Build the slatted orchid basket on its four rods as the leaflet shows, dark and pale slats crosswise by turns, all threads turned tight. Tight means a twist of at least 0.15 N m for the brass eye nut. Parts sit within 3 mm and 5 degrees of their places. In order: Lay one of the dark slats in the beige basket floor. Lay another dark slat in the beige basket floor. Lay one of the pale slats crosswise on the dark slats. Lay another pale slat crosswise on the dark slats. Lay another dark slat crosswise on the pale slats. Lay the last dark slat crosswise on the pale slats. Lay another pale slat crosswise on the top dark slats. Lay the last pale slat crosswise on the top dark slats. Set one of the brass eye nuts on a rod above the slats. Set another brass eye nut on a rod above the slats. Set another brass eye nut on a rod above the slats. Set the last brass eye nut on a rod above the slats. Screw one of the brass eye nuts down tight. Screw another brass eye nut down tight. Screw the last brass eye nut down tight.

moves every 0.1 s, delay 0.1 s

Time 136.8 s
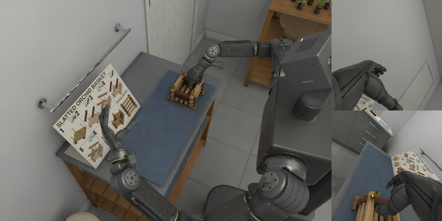C553 R538762485494600500423495436028t513511605i513565605m505536563r492533556l482533550e628706485 L467676375537484592590530469081t513510603i518411604m503411605r489410602l476412586e527734301

R509498511507465506500t500510500i500489500
R509498511508465506500t500509500i500494500e484495505
R509498511509465506500t500503500i500495500e484484509
R509498512511465505500t500504500e484479511
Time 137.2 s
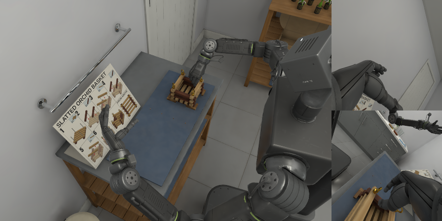C553 R540761489486599504455497411010t513523605i513555606m505536563r492533556l482533550e624708485 L467676376537484592590530469081t513510603i518411604m503411605r489410602l476412586e527734301

R509498512511465505500t500503499i500495499m500500499r500500499e484480510
R509498512512465504500t500505499i500494499m500500498r500500498l500500499e485482508
R509497512512466504500t500501500i499500500m500501500r500501500l500500501e486483507
R509498512513466503500i500502500m500500501r500500501e487484506
